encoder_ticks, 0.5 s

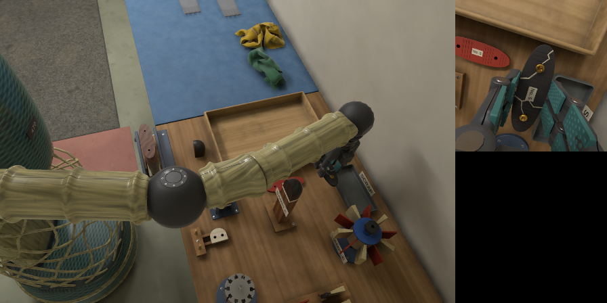R joints 93 7 75 42 103 82 -72, 1007 -16 101, 0 0 -100, 96 28 0, 40. Torso joints 643. Base. Camera 654 -521 983, 5 53 -85, 100 -2 5
3107,2129,2896,2529,3221,2982,1224,40,643,0,0,2048

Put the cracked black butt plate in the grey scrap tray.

3108,2129,2896,2529,3221,2982,1225,32,643,11,0,2048
